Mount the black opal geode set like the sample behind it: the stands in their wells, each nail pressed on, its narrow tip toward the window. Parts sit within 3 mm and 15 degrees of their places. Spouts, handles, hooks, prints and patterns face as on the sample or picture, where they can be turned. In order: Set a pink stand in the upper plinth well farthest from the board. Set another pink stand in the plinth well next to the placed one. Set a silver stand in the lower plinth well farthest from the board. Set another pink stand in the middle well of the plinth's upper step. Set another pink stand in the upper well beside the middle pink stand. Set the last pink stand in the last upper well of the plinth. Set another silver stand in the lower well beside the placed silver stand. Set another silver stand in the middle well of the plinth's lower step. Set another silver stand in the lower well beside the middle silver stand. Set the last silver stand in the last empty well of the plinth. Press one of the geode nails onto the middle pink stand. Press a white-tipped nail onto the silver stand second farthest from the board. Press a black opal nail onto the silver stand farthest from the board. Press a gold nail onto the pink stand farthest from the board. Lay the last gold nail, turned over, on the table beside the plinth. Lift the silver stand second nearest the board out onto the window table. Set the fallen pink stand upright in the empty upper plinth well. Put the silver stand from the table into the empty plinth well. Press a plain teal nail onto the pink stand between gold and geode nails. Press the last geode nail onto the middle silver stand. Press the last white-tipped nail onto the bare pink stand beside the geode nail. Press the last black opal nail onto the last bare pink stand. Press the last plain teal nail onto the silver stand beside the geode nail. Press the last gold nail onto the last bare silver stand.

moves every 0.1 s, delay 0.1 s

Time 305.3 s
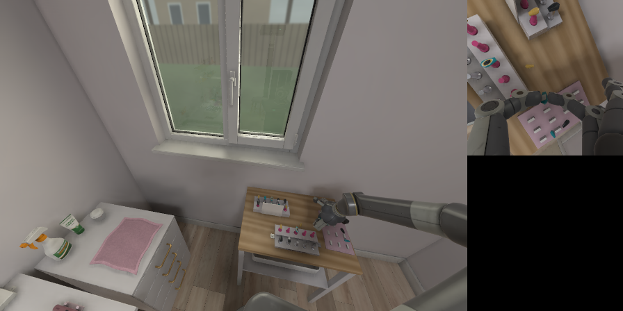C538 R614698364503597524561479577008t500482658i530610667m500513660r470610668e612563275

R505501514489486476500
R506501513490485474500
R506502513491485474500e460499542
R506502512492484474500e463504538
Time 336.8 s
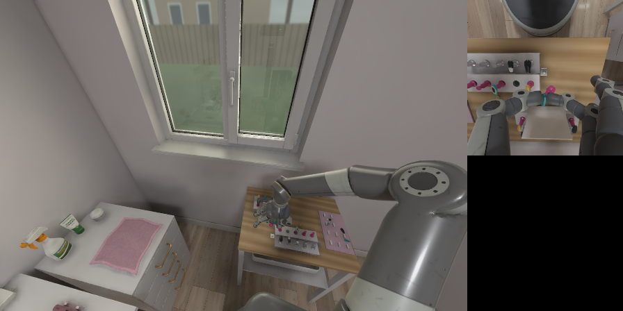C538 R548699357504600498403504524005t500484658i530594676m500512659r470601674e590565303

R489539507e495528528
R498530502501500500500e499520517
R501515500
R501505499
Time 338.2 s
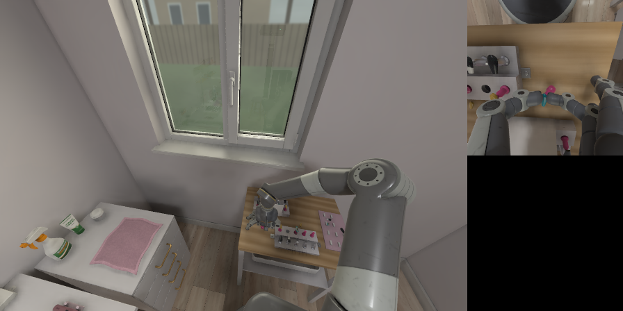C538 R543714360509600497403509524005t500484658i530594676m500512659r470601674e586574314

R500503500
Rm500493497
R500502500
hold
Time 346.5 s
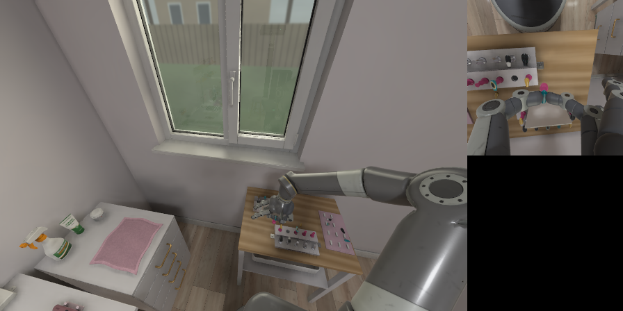C538 R562692356491600502404491526004t500484658i530610668m500511660r470610668e606562285

R541506490501496503500
R526514494500498502500
R510526498
R500528500500500500500
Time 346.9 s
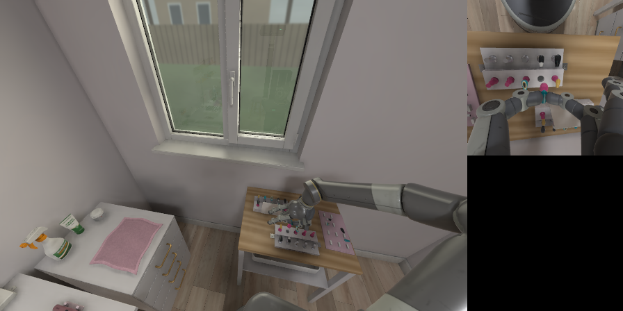C538 R575696353487599503403487523004t500484658i530610668m500511660r470610668e614568281

R498519500
R498508499
R499503500
hold
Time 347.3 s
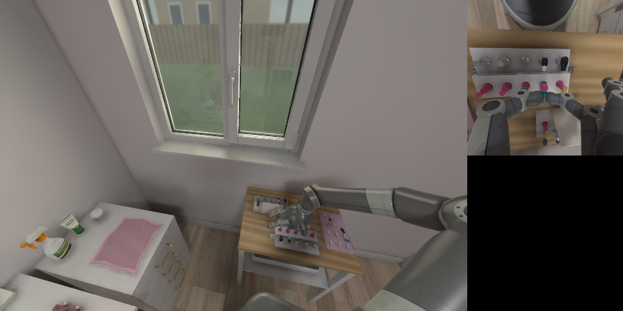C538 R574704353487599503403487522004t500484658i530610668m500511660r470610668e615570283

hold
hold
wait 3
R500501500
R501503500500500501500m500495498r500500501
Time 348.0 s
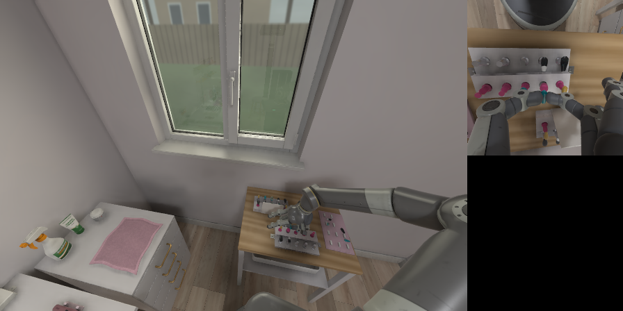C538 R574704353487599503403487522004t500484658i530610668m500511660r470610668e614570283

R501504500t500504498i500499501r500499501
R501504500i500498501
R501503500r500498501
R501502500500500499500i500498501
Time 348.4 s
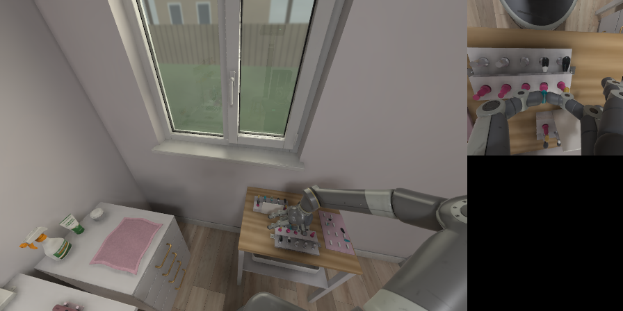C538 R575706353486599503404486523003t500484658i530608669m500511660r470608669e615572284

R499502500499500496500i500499501r500499501
R496502500499500493500
R495502501499500493500
R497501501499500495500
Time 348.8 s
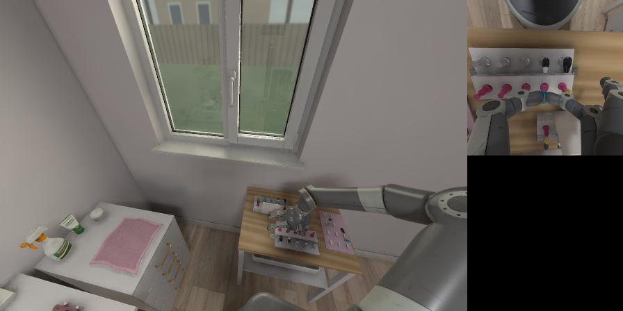C538 R573707353495600501403495523003t500484658i530608670m500511661r470608670e610569288

Ri500499501r500498501
hold
R499500500
hold
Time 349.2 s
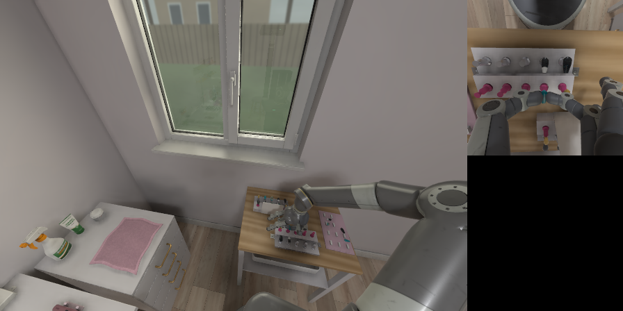C538 R573707353496600501403496523003t500484658i530607670m500511660r470606671e608569290

R500500500i500499500
hold
hold
hold
R500501500
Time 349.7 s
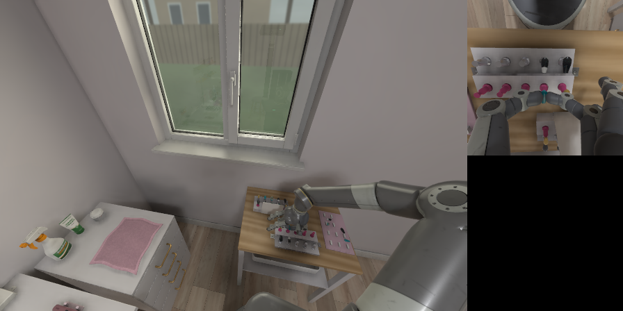C538 R573707353496600501403496523003t500484658i530606670m500511660r470606671e609569290

hold
R500501500
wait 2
Rt500503498m500496498
Rt500501499m500499499
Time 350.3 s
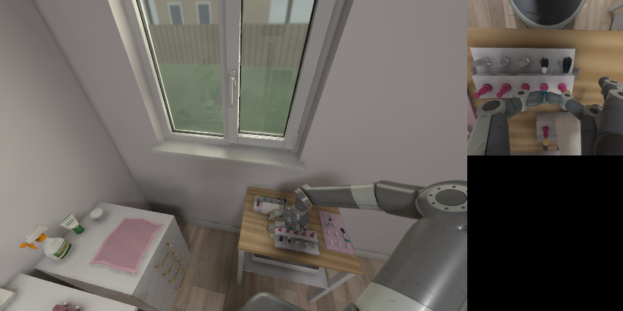C538 R573707353496600501403496523003t500484658i530606670m500511660r470606671e608569290

R500500500t500499500m500501500
Rt500498500m500502500
Rt500496500m500504500
Rt500495500m500505500
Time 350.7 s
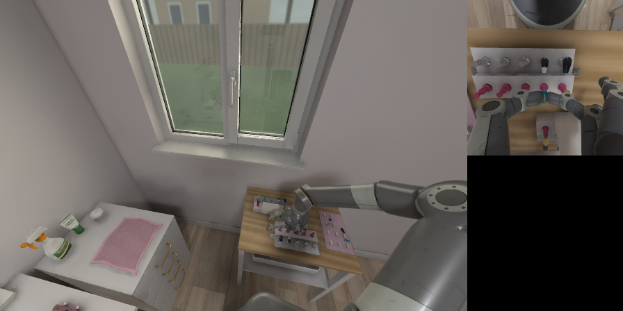C538 R573707353496600501403496523007t500483658i530606670m500513660r470606671e608569290

Rt500491501i500509494m500509500r500509494
Rt500491501i500513491m500507500r500514491
Rt500492501i500513491r500514490
Rt500494500i500510493r500510492
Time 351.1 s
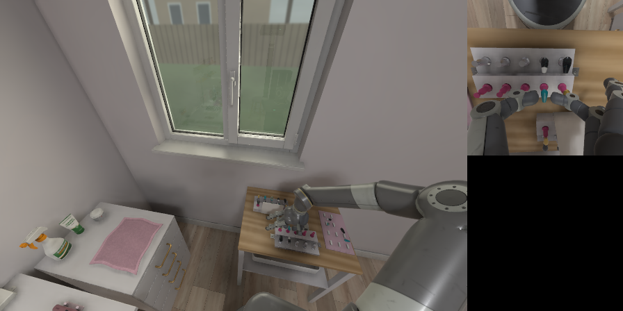C538 R573707353496600501403496523023t500474658i530617663m500521660r470619662e608569290

Ri500507494r500505495
R500500500r500503497
Rt500499500i500503498
hold
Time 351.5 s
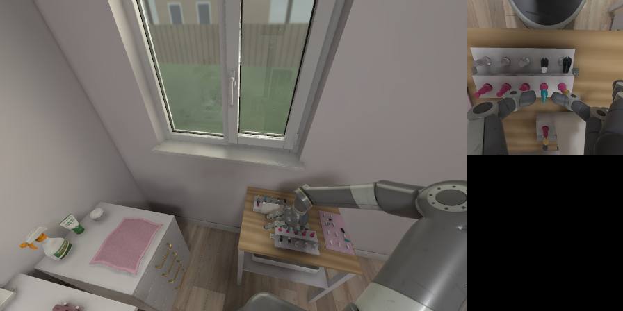C538 R573707353496600501403496523026t500472658i530624657m500521661r470617664e608568290

Rt500501500r500503497
R500500500t500502500
Rr500505496
R500500500t500499501m500503500
R500498500t500498501
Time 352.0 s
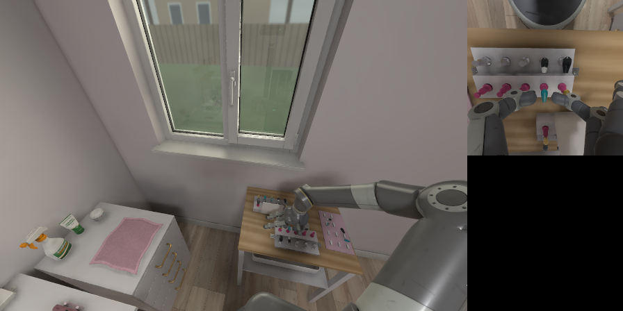C538 R573707353496600501403496523026t500473658i530625657m500522661r470620662e608568290

R500495500t500497501r500505496
R503490499500501499500t500501500r500504496e501496494
R509485498500504499500e501492489
R523486496500510498500r500504496e500488484
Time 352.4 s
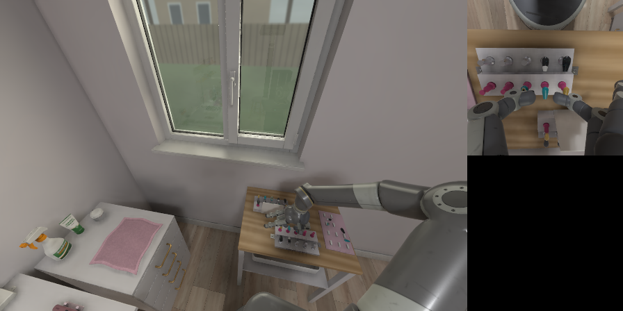C538 R575703353497600501403497525028t500472658i530625657m500524661r470621660e609566287

R537490495501517497500r500503497e500488482
R547495493501522495500e501490483
R551498493501524495500
R552500492501524494500r500503497
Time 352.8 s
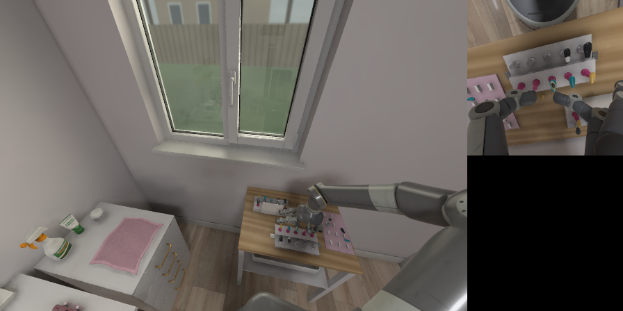C538 R594700350504600503416502554027t500473658i530625657m500524661r470620661e609562280

R552500492500524494500
R552500493499524494500r500503497
R551501493499524494500r500503497e504503499
R551501493499524494500r500503497
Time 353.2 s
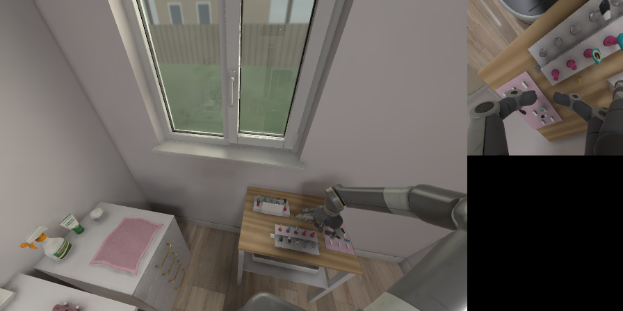C538 R617700347513599499441508581027t500473658i530625657m500524661r470618663e610561277

R552500493498525494500r500507494
R552500494498525494500
R550502493497523495500r500507494
R544510492497519496500e512518508
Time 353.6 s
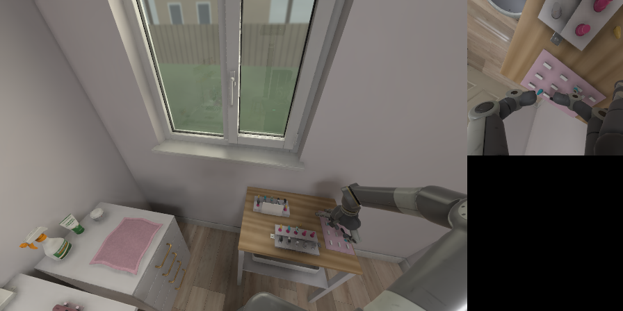C538 R643701343518598488480515597027t500473658i530625657m500524661r470624657e612566280

R536518493498515497500e514521508
R521517496499508498500e509516506
R507511498
hold
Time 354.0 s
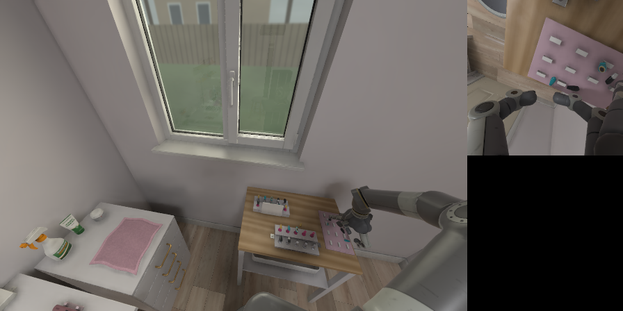C538 R651707341518597485490517598027t500473658i530625657m500524661r470625657e617573282

R499501500
hold
hold
hold
hold
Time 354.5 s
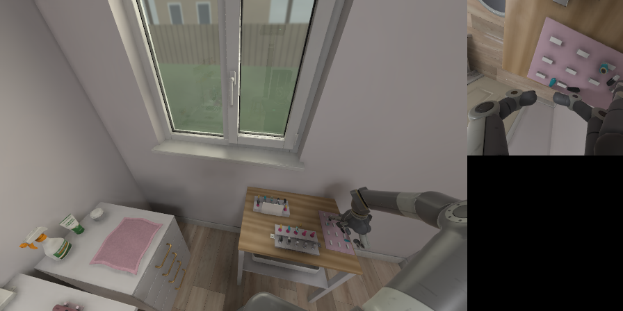C538 R650707341519597485490517598027t500473658i530625657m500524661r470625657e617573282

hold
R500507499
R500514499
R500515499
R499511499
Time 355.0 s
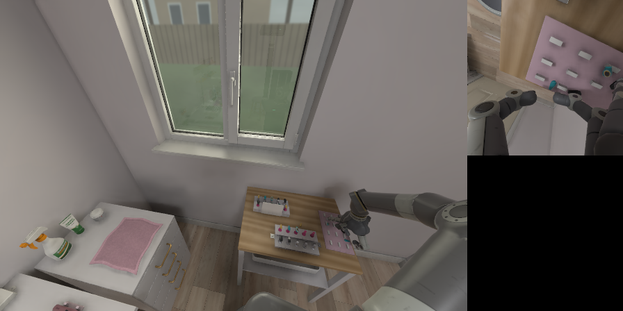C538 R650712341519597485490517598027t500473658i530625657m500524661r470625657e618575284

R498506496
R498502493
R498500491
R498499490
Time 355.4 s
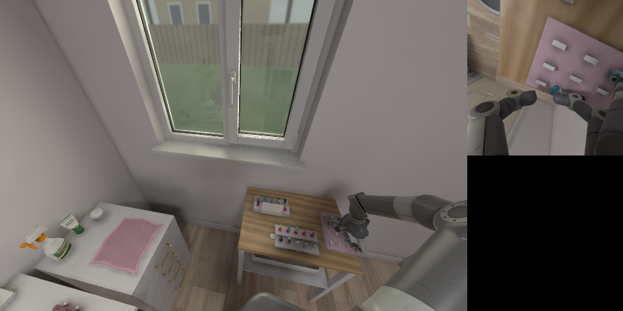C538 R650714338519597485490517598027t500473658i530625657m500524661r470625657e618575283

R498500491
R498500492
R499500495
hold
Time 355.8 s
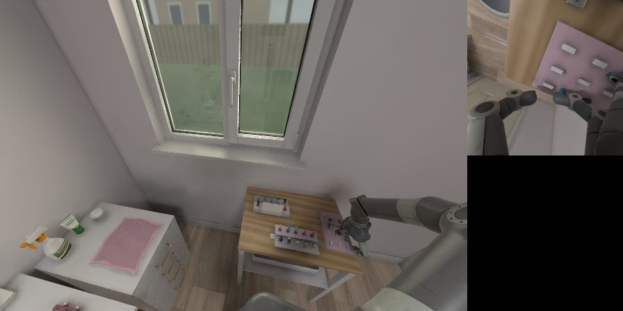C538 R649714335519597485490517598027t500473658i530625657m500524661r470625657e618573281

R500500500
hold
R500499500
R500495500
R500490500
R500487500
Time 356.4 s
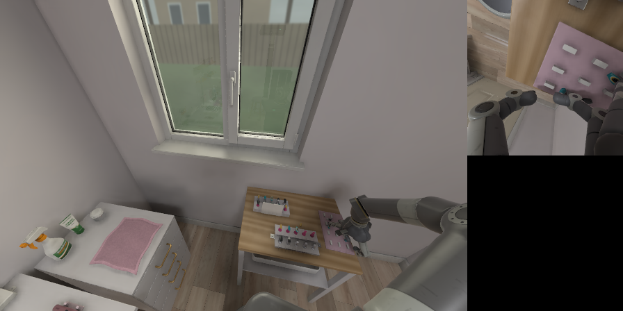C538 R649711335519597485490517598027t500473658i530625657m500524661r470625657e617572281

R500488500
R500492500
R500496500
R500498500
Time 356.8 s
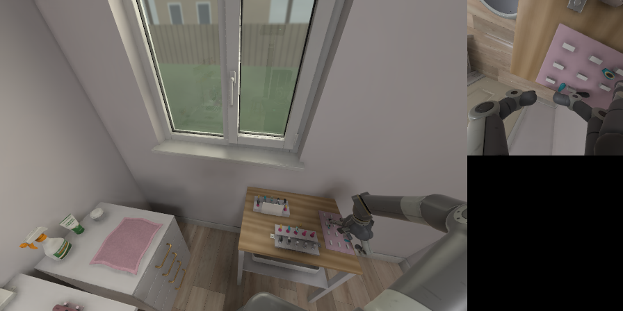C538 R649708335519597485490517598027t500473658i530625657m500524661r470625657e616569280

hold
hold
hold
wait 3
R496494501500503500500e500498498
